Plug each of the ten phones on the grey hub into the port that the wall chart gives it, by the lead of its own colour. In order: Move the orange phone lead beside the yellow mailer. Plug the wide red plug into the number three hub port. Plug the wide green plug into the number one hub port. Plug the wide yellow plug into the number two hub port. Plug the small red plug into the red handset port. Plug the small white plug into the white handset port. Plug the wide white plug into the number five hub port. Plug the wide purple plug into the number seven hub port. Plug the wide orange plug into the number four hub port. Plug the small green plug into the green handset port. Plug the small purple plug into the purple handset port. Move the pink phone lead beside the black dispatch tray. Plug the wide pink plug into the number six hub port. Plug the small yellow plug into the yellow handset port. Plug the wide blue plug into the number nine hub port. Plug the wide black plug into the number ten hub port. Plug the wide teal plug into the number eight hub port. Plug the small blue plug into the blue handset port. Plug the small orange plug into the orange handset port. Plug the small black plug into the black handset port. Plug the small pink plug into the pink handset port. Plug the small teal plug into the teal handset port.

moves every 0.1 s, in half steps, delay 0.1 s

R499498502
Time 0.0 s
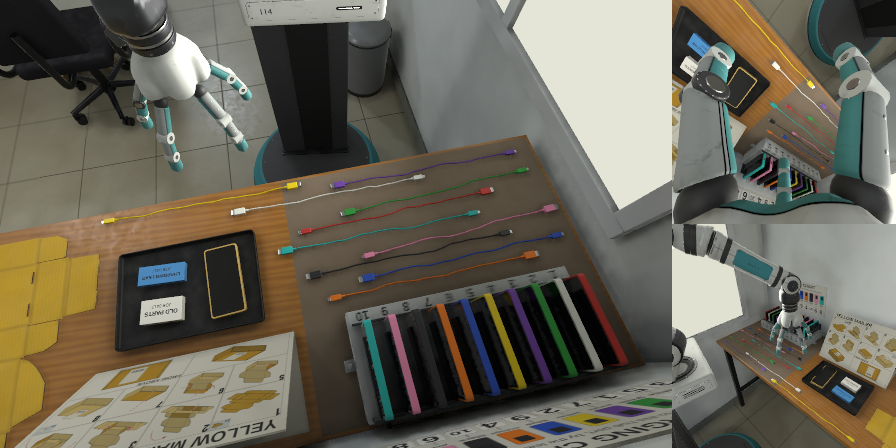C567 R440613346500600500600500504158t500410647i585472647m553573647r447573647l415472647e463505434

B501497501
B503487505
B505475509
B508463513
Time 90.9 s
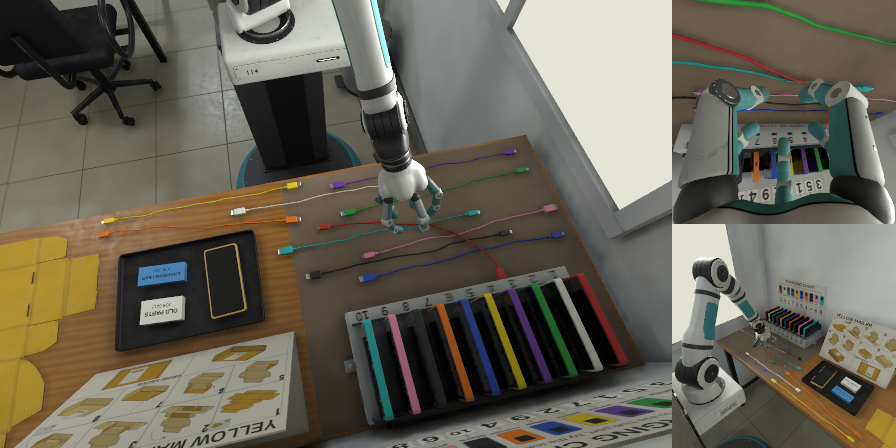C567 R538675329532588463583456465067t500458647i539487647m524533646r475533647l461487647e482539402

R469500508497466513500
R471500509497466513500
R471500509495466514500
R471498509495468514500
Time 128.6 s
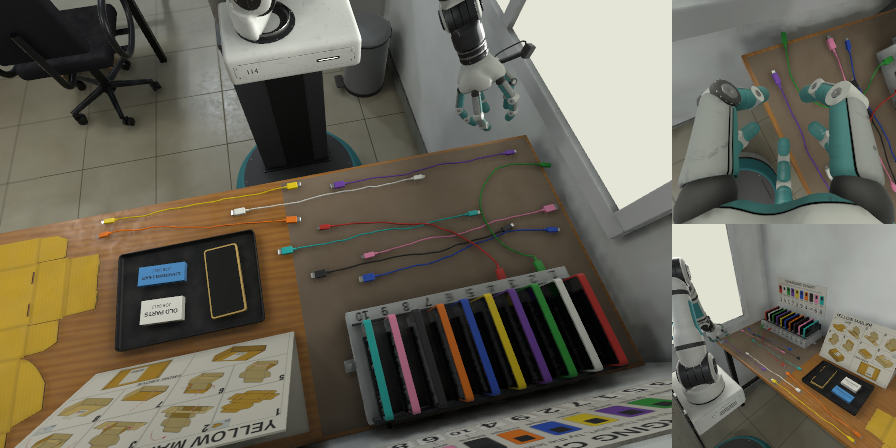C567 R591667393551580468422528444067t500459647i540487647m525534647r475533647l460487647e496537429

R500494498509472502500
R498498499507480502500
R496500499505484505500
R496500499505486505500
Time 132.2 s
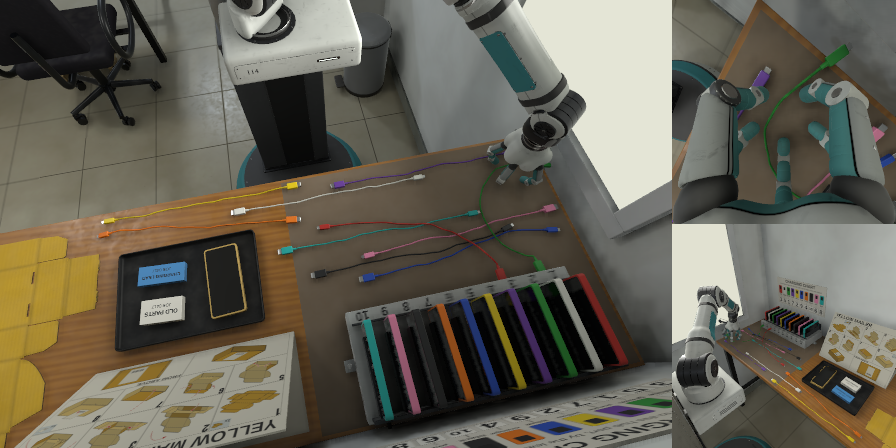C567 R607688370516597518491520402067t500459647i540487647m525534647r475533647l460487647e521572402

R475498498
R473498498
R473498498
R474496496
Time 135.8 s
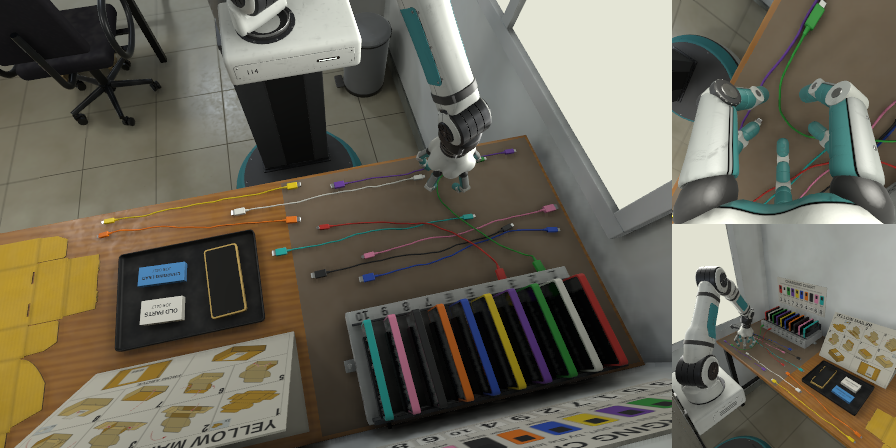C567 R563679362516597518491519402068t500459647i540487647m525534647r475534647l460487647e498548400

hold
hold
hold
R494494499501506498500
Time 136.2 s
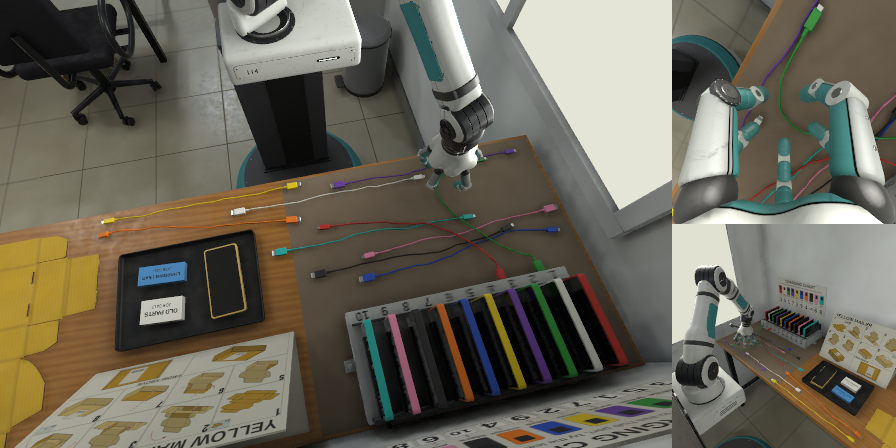C567 R563679362516597518491520402067t500459647i540487647m525534647r476534647l460487647e498548400

R487490497501516496500
R481486497502526493500
R476486496504532491500
R473484492504534491500
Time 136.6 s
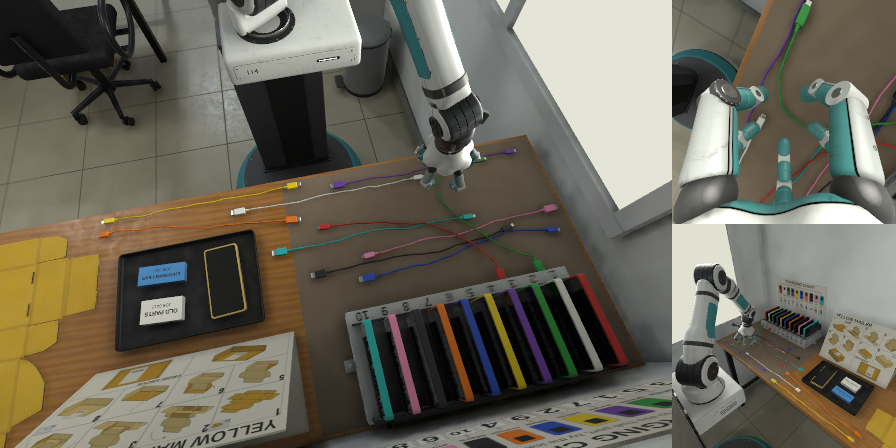C567 R560677361524596516475522406067t500459647i540487647m525534647r476534647l460487647e493545401

R473484492504534491500
R474484494504534491500
R474486494506536490500
R474484494506536490500
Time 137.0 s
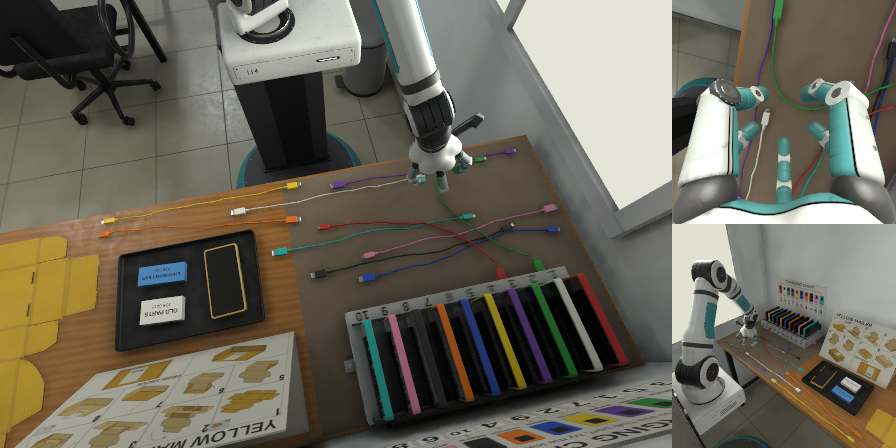C567 R555674359534593512453528417067t500459647i540487647m525534647r476534647l460487647e487541403

R474484494504534491500
R474484494504534491500
R476484494504534491500
R476484494504534491500
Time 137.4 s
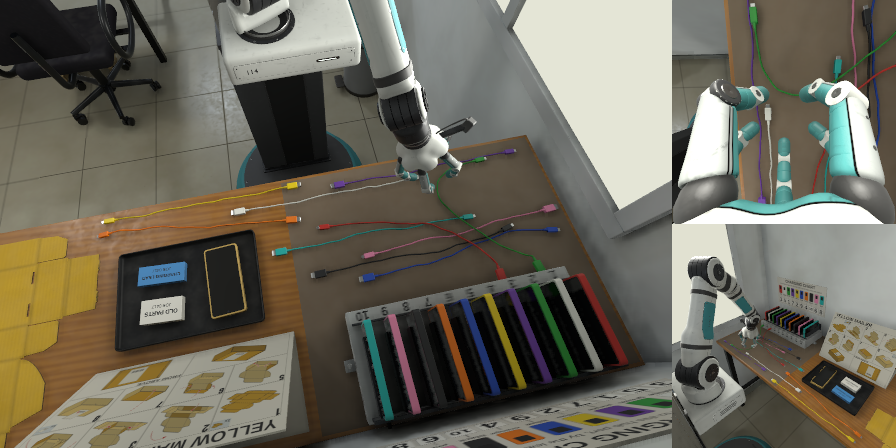C567 R550671357543590505435535433067t500459647i540487647m525534647r476534647l460487647e481537406

R474484496504536491500
R474484494504536491500
R474486494504534491500
R476486494504534491500
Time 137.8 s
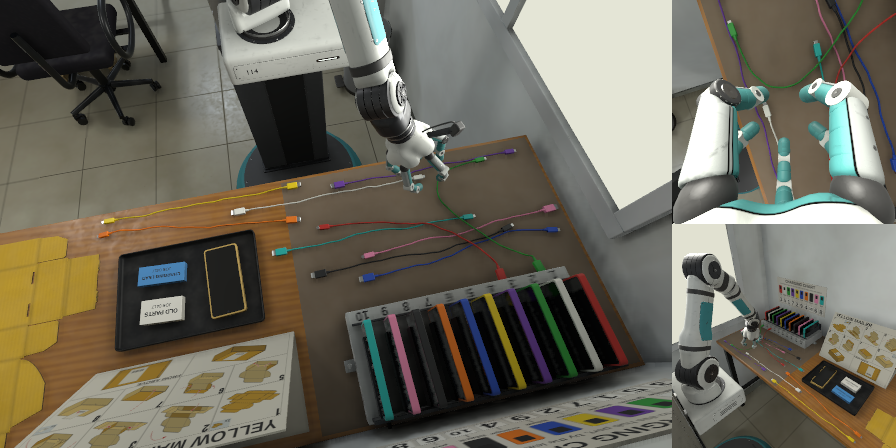C567 R546668355549587497423541451067t500459647i540487647m525534647r476534647l460487647e477535409

R476484494504534491500
R474484496504534491500
R476484496504536491500
R476488496506536492500
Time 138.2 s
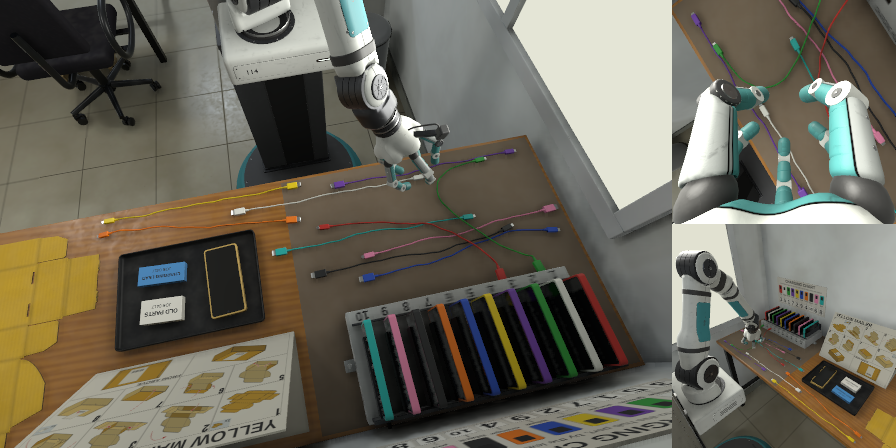C567 R540664353553584485416549477067t500459647i540487647m525534647r476534647l460487647e472531414

R476492494509534496500
R476496494510534498500
R478496493512534497500
R478496493511534495500
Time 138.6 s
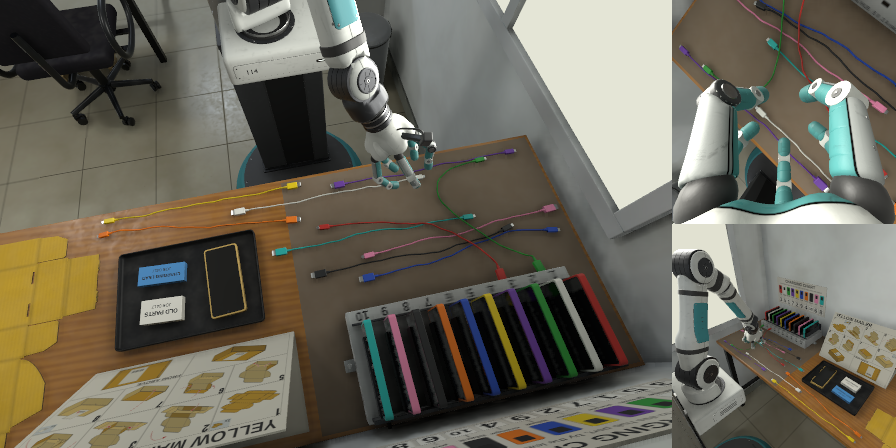C567 R536664352550584478414552500067t500459647i540487647m525534647r476534647l460487647e470530416

R476496494509534496500
R476496496509534496500
R478496495511534495500
R476496494511536495500
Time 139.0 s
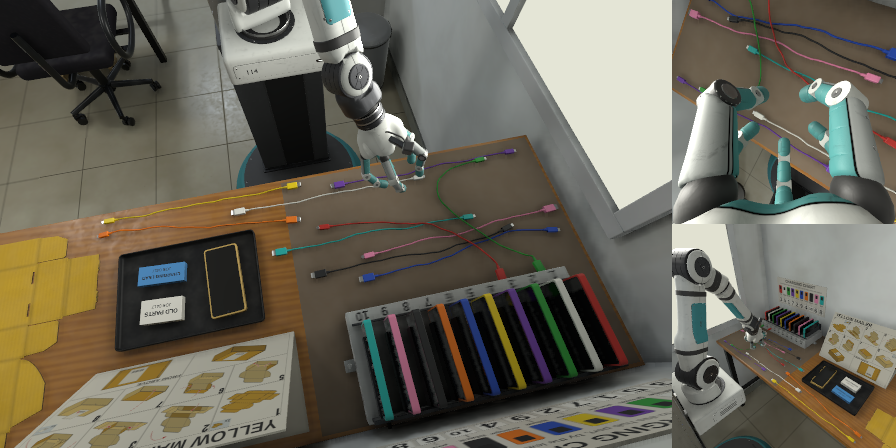C567 R531663350546584472421554529067t500459647i540487647m525534647r476534647l460487647e468529419

R478494493509536496500
R478494493509534496500
R476496494509534494500
R476498494509534494500
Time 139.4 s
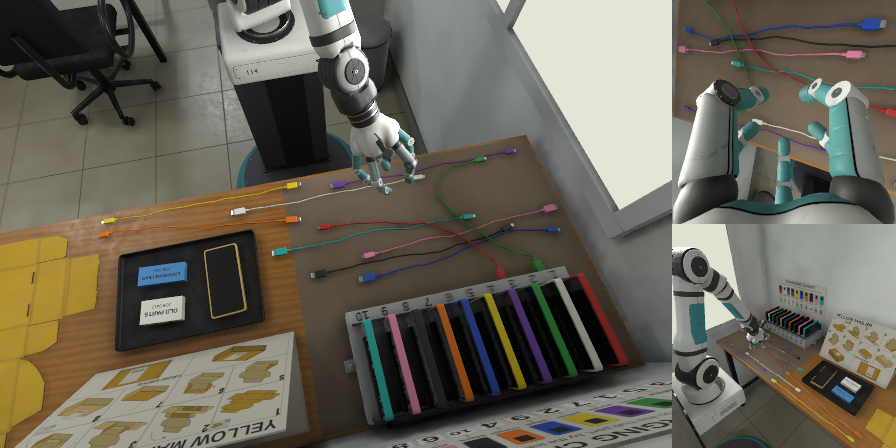C567 R526662348542584466434554553067t500459647i540487647m525534647r476534647l460487647e466528421

R476496494509534494500
R478496493507534494500
R478496493507536494500
R478496493508536492500
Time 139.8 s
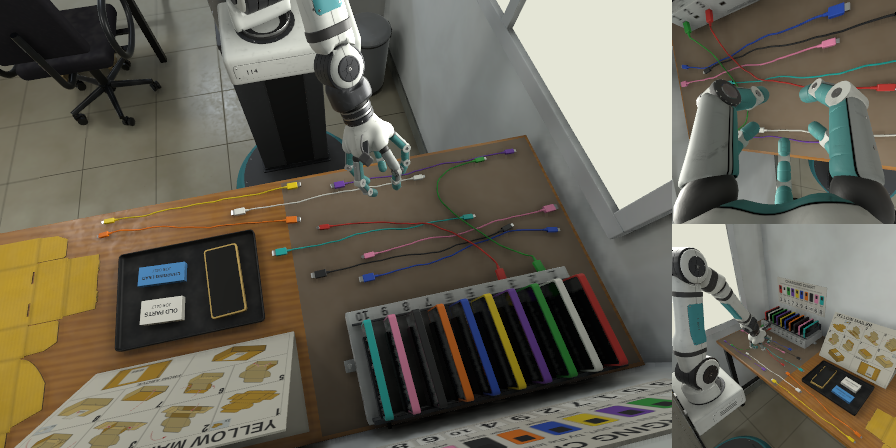C567 R521662346536585461454553571067t500459647i540487647m525534647r476534647l460487647e465528422

R476496494508534492500
R476496494506534492500
R476496494506534492500
R478496493506534492500
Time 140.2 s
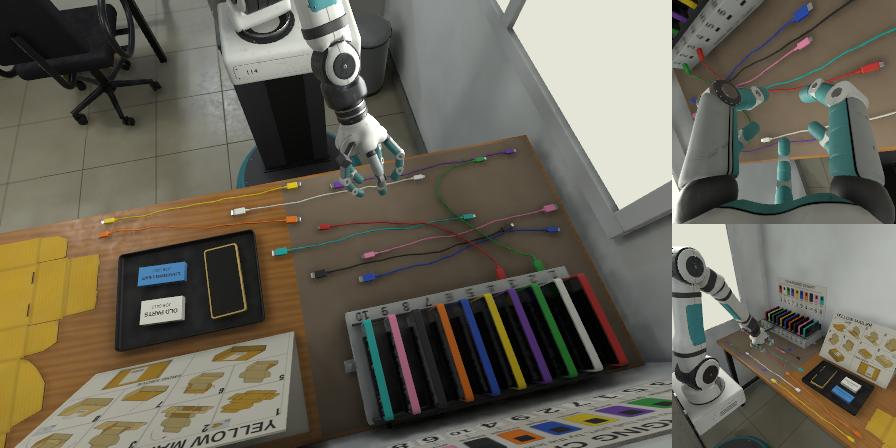C567 R516661344531585457477551583067t500459647i540487647m525534647r476534647l460487647e464527424

R478496493506536492500
R478496493506536490500
R478496493506534490500
R476496494506534490500
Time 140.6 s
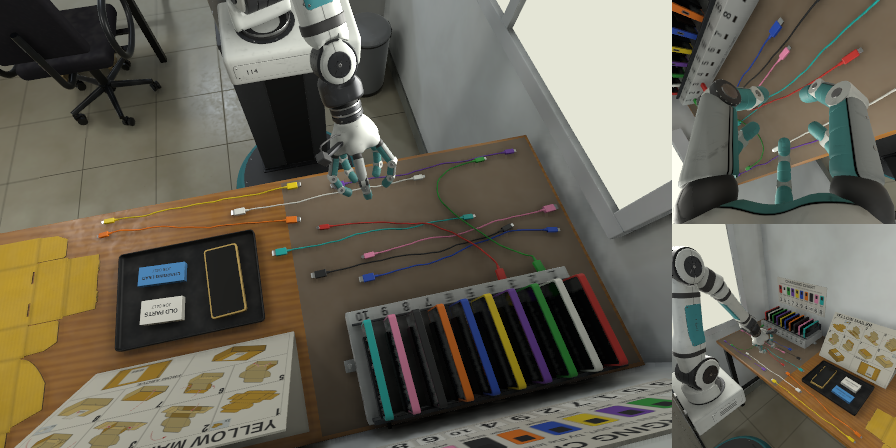C567 R511661342525585453504547588067t500459647i540487647m525534647r476534647l460487647e463527425

R476496494504534491500
R478496493504534491500
R478496493504534491500
R478496493504536491500
